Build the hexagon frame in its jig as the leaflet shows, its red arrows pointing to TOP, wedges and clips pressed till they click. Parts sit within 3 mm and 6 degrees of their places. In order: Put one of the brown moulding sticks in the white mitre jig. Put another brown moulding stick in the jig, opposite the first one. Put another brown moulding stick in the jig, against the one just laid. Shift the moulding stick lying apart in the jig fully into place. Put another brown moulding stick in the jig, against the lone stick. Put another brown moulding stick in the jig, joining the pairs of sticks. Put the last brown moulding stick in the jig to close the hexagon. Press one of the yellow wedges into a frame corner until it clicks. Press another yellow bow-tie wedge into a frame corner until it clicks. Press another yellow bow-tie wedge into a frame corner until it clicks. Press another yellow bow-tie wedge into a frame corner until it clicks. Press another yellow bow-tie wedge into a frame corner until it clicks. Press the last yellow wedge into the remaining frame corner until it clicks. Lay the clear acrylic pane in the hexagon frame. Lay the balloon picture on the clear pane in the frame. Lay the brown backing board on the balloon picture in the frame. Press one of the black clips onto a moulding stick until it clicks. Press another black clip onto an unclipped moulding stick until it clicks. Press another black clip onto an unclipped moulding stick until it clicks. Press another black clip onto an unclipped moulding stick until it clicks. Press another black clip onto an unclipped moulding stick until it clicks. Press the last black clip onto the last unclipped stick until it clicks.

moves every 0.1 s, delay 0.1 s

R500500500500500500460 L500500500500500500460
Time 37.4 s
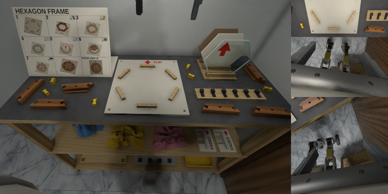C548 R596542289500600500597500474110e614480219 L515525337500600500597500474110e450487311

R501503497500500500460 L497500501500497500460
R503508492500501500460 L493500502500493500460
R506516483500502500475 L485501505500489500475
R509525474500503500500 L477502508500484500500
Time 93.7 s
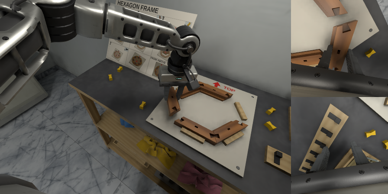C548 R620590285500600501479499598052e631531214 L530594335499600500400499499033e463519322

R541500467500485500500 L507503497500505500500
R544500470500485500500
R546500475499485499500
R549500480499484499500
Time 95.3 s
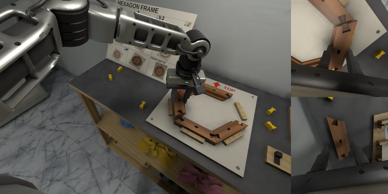C548 R686595272499600500417499556052e631534226 L535596333500600500400500509033e467520321

hold
L500501500
L499502500501500499500
L499504501
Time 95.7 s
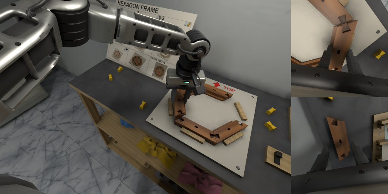C548 R686595272500600500417500556052e631534226 L535596333500600500400500509033e467520321

L499505501500500500500
L500505500
L501505499
L501505499
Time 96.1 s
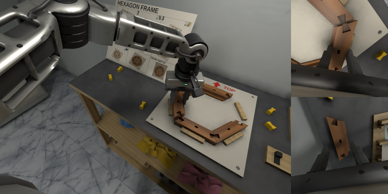C548 R686595272500600500417500556052e631534226 L534598333500600500400500508033e466521321

L501505500
L501506500
L501506500
L500505500
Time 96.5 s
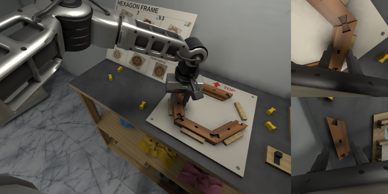C548 R686595272500600500417500556052e631534226 L535601333500600500400500509033e467523321

L500505500
L500505500
L500503501
hold
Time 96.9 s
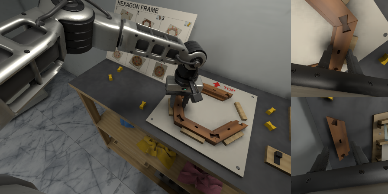C548 R686595272500600500417500556052e631534226 L535603333500600500400500508033e468524321

L500501500
hold
R500502500
R500512501
R500524501
R500524501
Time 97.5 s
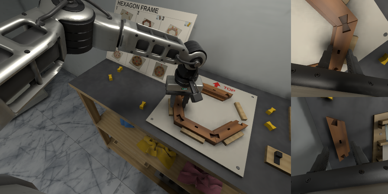C548 R686597273500600500417500556052e631535226 L535603333500600500400500508033e468524321

R500517500
R500511500
R500507500
hold
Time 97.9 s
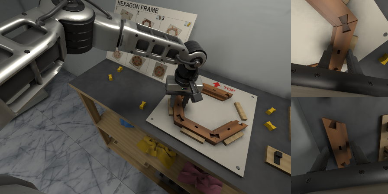C548 R686605273500600500417500556052e630538228 L535603333500600500400500508033e468524321

hold
R500500500500499500460 L500501500500500500513
R500500500500499500460
R500500500500500500460 L500501500
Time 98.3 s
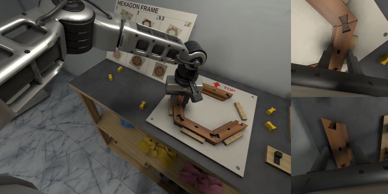C548 R686606273500600500417500555052e630538228 L535603333500600500400500508046e468524321

R500500500500500500490
R500500500500500500490
R500496500500500500490 L500496500
R500491500 L499490500
R498481498 L497483501500501500500
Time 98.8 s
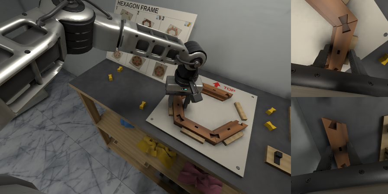C548 R686605273500600500417500555033e630538228 L535603333500600500400500509046e468524321

R495473496500499500500 L494480504500504500500
R488468488500498500500 L485484510500509500500
R478469481500496500500 L474492517500514500500
R468475476500495500500 L466497522500517500500
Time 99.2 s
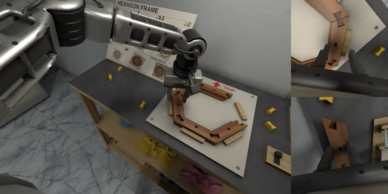C548 R683595270500600500416500554033e631534220 L531595335500600500401500516046e463520322

R459484475500495501500 L461499525500518500500e467497502
R453493479500495501500 L458500526500518500500e467498501
R450498485499495501500 L458500526500518500500e469501500
R449500494499495501500 L458501527500518500500
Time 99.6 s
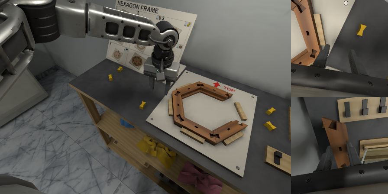C548 R666587261501600501412501547033e628525199 L515595346500600501409500541046e449519323

R449501503500495501500 L459501527500518500500
R450501512500495501500 L459500527500518501500
R453501519500495501500 L459500527500518501500
R455501526500494501500 L459500527500518500500
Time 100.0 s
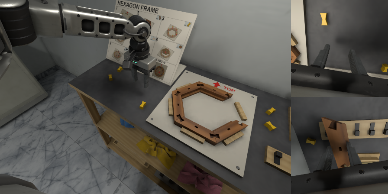C548 R647587260501600500409501541033e626522192 L499595357501600500421500562046e437521322

R457500529500494501500 L458500527500518500500
R461500533500495501500 L458500527500519500500
R463501535500495501500 L459500526500519500500
R465500538500495500500 L461500525500518500500
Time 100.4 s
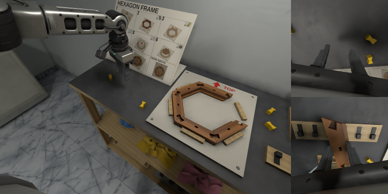C548 R626587274500600500405500532033e629527202 L479595371501600500444500583046e429523321

R467500539500495500500 L463500524501517500500
R469502541500495500500e501514547 L473500518501515501500
R470504542501495500500 L483501511500511501500
R471506542501495500500 L492500505500506500500
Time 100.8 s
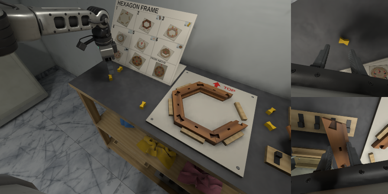C548 R611588291500600500403500525033e631534222 L463595381500600500467500594046e426526320

R471510542500495500500
R473511543500495500500
R474511544501495500500
R477510542501494500500
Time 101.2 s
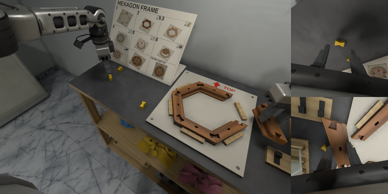C548 R599591310500600499402500518033e627540244 L461595382500600500472500596046e426526320

R480509537501494500500
R485507527501496500500
R491505517501497500500 L500500500
R496502508
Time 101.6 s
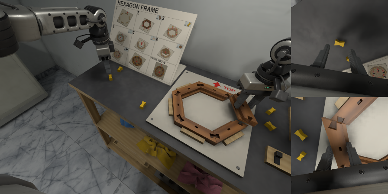C548 R590595326500600500400500510033e618543260 L461595382500600500472500596046e426526320

R499500503500500500500
hold
hold
R501500499
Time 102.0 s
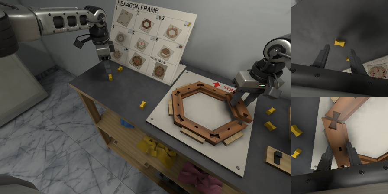C548 R589596329500600500400500509033e617543262 L461595382500600500472500596046e426526320

R501501499
R501502499
R501504499
R500505500
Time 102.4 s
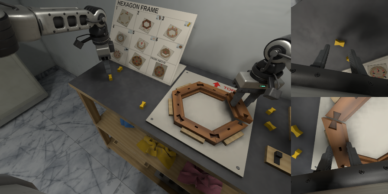C548 R589596328500600500400500509033e617544262 L461595382500600500472500596046e426526320

R500505500
R499506500
R499506500
R499505500
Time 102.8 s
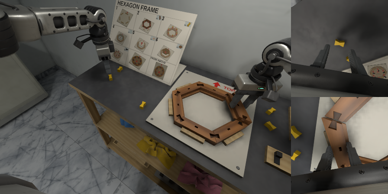C548 R589599328500600500400500509033e617545262 L461595382500600500472500596046e426526320

R500505500
R500505500
R500505500
R500506500
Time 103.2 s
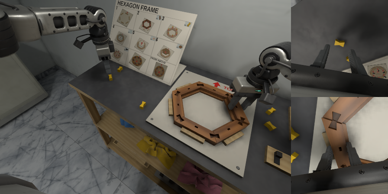C548 R589601328500600500400500509033e617546262 L461595382500600500472500596046e426526320

R500506500
hold
hold
L500514500
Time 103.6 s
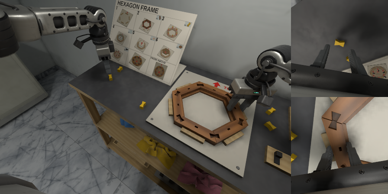C548 R589603328500600500400500509033e616546262 L461595382500600500472500596046e426526320

L501526500
L501525500
L500517501
L500510500
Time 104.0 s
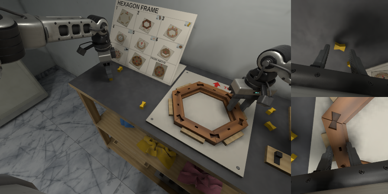C548 R589603328500600500400500509033e616546262 L461602382500600500472500596046e428530320

L500506500500499500500
L500503500
hold
hold
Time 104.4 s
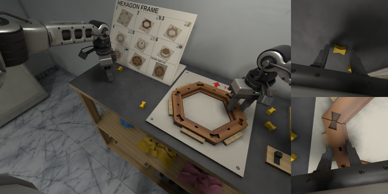C548 R589603328500600500400500509033e616546262 L461606382500600500471500596046e429532321

R500501500499500500513 L500500500500500500460
L500500500500500500460
R500501500 L500500500500500500472
hold
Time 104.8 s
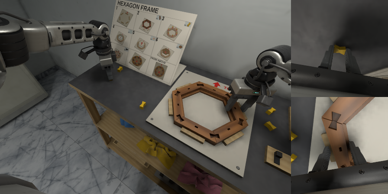C548 R589603328500600499400500509046e616546262 L461606382500600500471500596027e428532321

R500498500 L500497500
R500493500 L500493500
R501485499 L501485499e498488500
R502477498501499500500 L504476496
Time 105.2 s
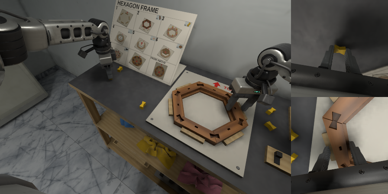C548 R589601328500600499400500508046e616546262 L461604382500600500471500596027e428531320

R507470492501498500486 L513473490500499500500
R513466483500495500500 L523478481
R520466474499493500500 L532485473500498500500
R526470467499493500500 L538493467500497500500
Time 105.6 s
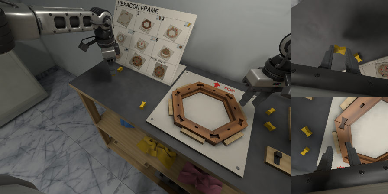C548 R593588323500600500400500503032e620541258 L469594376500600500470500595027e426524320

R529477464500493500500 L541499465499498500500
R531485463500493500500 L541500465499498500500
R532493463499493500500 L541500465
R531498464499492501500 L542500465500498500500
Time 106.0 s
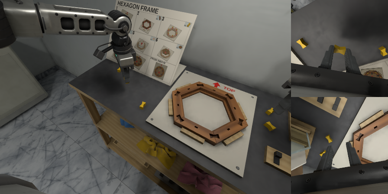C548 R606579307500600500400500492032e628536241 L486593360500600500466500594027e428521320

R532500465500492500500 L542500465500497500500e522495505
R533500466500493500500 L541500465e526494505
R533500466499493500500 L541500465500498500500e527495504
R534500467499492500500 L542500465500497499500e531498504
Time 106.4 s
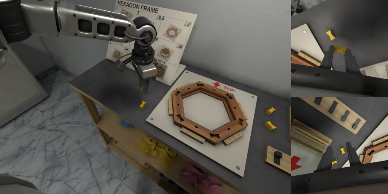C548 R620579291500600500402500481032e631532222 L504592344499600500463499593027e437519322

R535500468500492500500 L541500465e533500503
R535500467500493500500 L541500465499498500500e535499501
R535501468500493500500 L540501466499498500500
R536503469500493500500 L538502468500498500500
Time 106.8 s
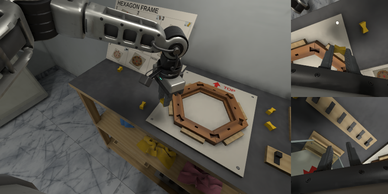C548 R635579276500600500405500469032e630528206 L523593329500600500460500592027e452518323

R537508470500493500500 L530505474500498499500
R537514470500492500500 L520508483500498499500
R537518470500492499500 L511507491
R538521471499493499500 L504504496
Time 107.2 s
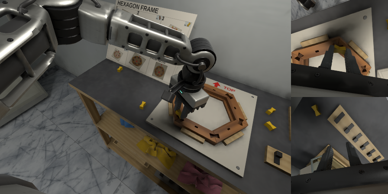C548 R651583263500600500409500459032e627524196 L534595319500600500457500590027e464519322

R537522473500493500500 L501501499
R535521475500492500500e500503498
R529517479500493499500
R519511487500495499500
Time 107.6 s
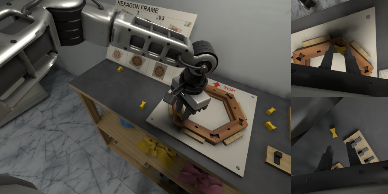C548 R667593251500600500414500449032e626523193 L535596318500600500457500590027e465520322

R510506493500497500500
hold
hold
hold
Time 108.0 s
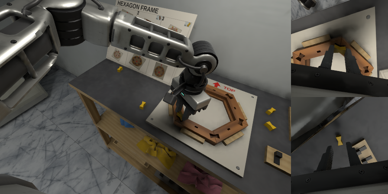C548 R671595248500600500416500445032e626524194 L535596318500600500457500590027e465520322

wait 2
L500501500
L500503500
L500504500
L500505500
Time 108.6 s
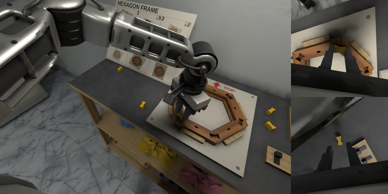C548 R671595248500600500416500446032e626524193 L535596318500600500457500590027e466520322

L500506500
L500506500
L500506500
L500505500
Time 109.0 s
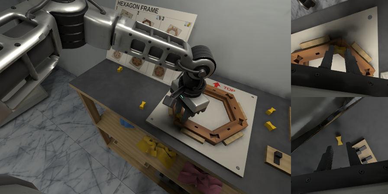C548 R671595248500600500416500446032e626524193 L535599318500600500457500590027e466522322

L500505500
L500506500
L500507500
L500509500
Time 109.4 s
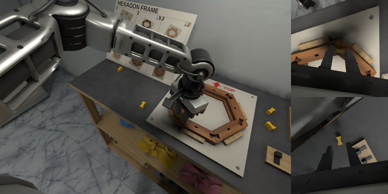C548 R671595248500600500416500446032e626524194 L535600318500600500457500590027e466523322

L500511500
L500513500
L500501501
L500500500
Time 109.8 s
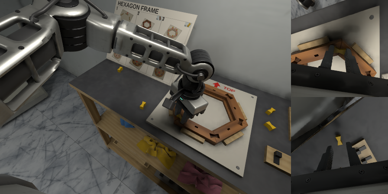C548 R671595248500600500416500446032e627524194 L535601319501600500457500590027e467523322

hold
hold
hold
hold
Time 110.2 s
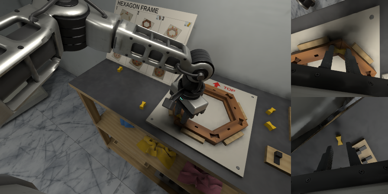C548 R671595248500600500416500446032e626524193 L535601318500600500457500590027e466523322

R500503500
R500514501500501500500
R499524501
R499524500500501500500
R500517500
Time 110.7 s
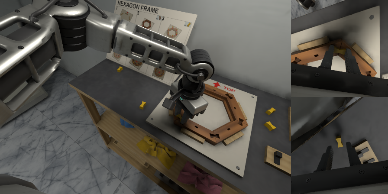C548 R671601248500600500416500446032e627525195 L535601318500600500457500590027e466523322

R500510500
R500506500
hold
R500501500
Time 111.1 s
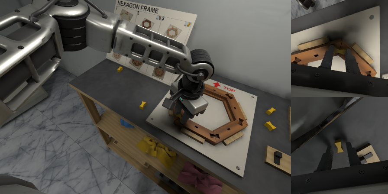C548 R671606248500600500415500447032e628525196 L535601318500600500457500590027e466523322

R500500500500500500468 L500500500500500500511
hold
hold
hold
